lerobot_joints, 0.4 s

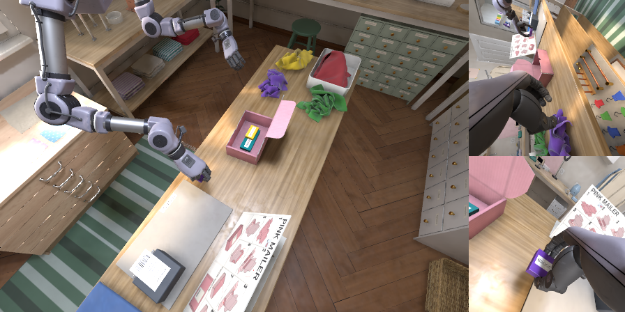R joints -20 42 97 13 -46 49, 383 -542 916, 0 0 -100, 87 -49 0, 45, tips 15 15 125, 23 75 125, 5 75 125, -12 43 56, -28 40 51. L joints 7 -11 95 33 -74 -112, 525 82 936, 62 -8 -78, 11 99 -2, 30, tips 15 -24 124, 23 -70 125, 5 -69 125, -13 -70 122, -33 -70 110. Torso joints 613. Base. Camera 543 -892 1669, -3 50 -87, 100 3 -2
{"right_j1.pos": -20.5, "right_j2.pos": 42.2, "right_j3.pos": 97.0, "right_j4.pos": 12.5, "right_j5.pos": -46.3, "right_j6.pos": 48.9, "right_grip.pos": 46, "right_thumb_x.pos": 14.9, "right_thumb_y.pos": 15.3, "right_thumb_z.pos": 124.5, "right_index_x.pos": 23.0, "right_index_y.pos": 74.9, "right_index_z.pos": 125.4, "right_middle_x.pos": 5.0, "right_middle_y.pos": 74.8, "right_middle_z.pos": 125.1, "right_ring_x.pos": -11.7, "right_ring_y.pos": 42.6, "right_ring_z.pos": 56.2, "right_little_x.pos": -27.6, "right_little_y.pos": 39.6, "right_little_z.pos": 51.2, "left_j1.pos": 7.2, "left_j2.pos": -11.2, "left_j3.pos": 94.9, "left_j4.pos": 32.7, "left_j5.pos": -73.9, "left_j6.pos": -111.9, "left_grip.pos": 31, "left_thumb_x.pos": 15.1, "left_thumb_y.pos": -24.3, "left_thumb_z.pos": 124.3, "left_index_x.pos": 22.5, "left_index_y.pos": -69.7, "left_index_z.pos": 125.2, "left_middle_x.pos": 5.0, "left_middle_y.pos": -69.2, "left_middle_z.pos": 125.5, "left_ring_x.pos": -12.8, "left_ring_y.pos": -69.7, "left_ring_z.pos": 121.7, "left_little_x.pos": -32.9, "left_little_y.pos": -70.2, "left_little_z.pos": 109.5, "t1.pos": 613.2, "forward.pos": 0.0, "left.pos": 0.0, "turn_left.pos": 0.0}

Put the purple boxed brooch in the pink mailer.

{"right_j1.pos": -8.0, "right_j2.pos": 27.4, "right_j3.pos": 97.8, "right_j4.pos": 6.7, "right_j5.pos": -57.1, "right_j6.pos": 35.3, "right_grip.pos": 31, "right_thumb_x.pos": 16.0, "right_thumb_y.pos": 30.8, "right_thumb_z.pos": 122.5, "right_index_x.pos": 22.1, "right_index_y.pos": 67.4, "right_index_z.pos": 124.3, "right_middle_x.pos": 5.0, "right_middle_y.pos": 67.2, "right_middle_z.pos": 123.1, "right_ring_x.pos": -11.6, "right_ring_y.pos": 42.7, "right_ring_z.pos": 56.2, "right_little_x.pos": -27.4, "right_little_y.pos": 39.7, "right_little_z.pos": 51.2, "left_j1.pos": 7.2, "left_j2.pos": -11.2, "left_j3.pos": 94.9, "left_j4.pos": 32.8, "left_j5.pos": -73.9, "left_j6.pos": -111.9, "left_grip.pos": 32, "left_thumb_x.pos": 15.2, "left_thumb_y.pos": -24.4, "left_thumb_z.pos": 124.3, "left_index_x.pos": 22.5, "left_index_y.pos": -70.0, "left_index_z.pos": 125.4, "left_middle_x.pos": 5.0, "left_middle_y.pos": -69.7, "left_middle_z.pos": 125.4, "left_ring_x.pos": -13.0, "left_ring_y.pos": -69.1, "left_ring_z.pos": 121.8, "left_little_x.pos": -32.8, "left_little_y.pos": -69.8, "left_little_z.pos": 109.5, "t1.pos": 613.3, "forward.pos": 0.1, "left.pos": 0.0, "turn_left.pos": 0.0}
